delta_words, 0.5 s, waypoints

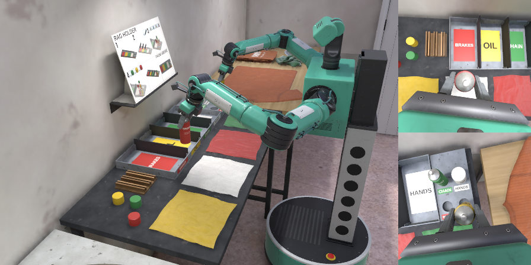R 102 750 2047, -32 94 13, 36 -1 93, 44. L -85 670 1344, -35 91 22, 51 -1 86, 44. Base. Camera 922, -1 47 88, 100 3 0

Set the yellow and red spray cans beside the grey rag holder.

R left 14 down 42 near 3 tipaway 0 close 4 L near 1 tipaway 0 close 4 B500500500
